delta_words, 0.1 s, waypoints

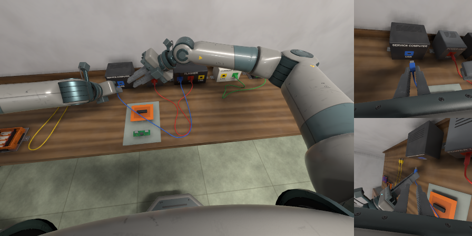R -186 422 481, -82 58 5, 58 81 6, 20. L -283 496 505, 11 69 72, 96 -26 11, 15. Base. Camera 566, 0 82 57, 100 0 0

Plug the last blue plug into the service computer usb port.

R right 32 up 15 near 22 tipaway 3 cw 4 tipright 3 L left 2 down 11 away 12 tipnear 1 tipleft 7 close 15 B500500500
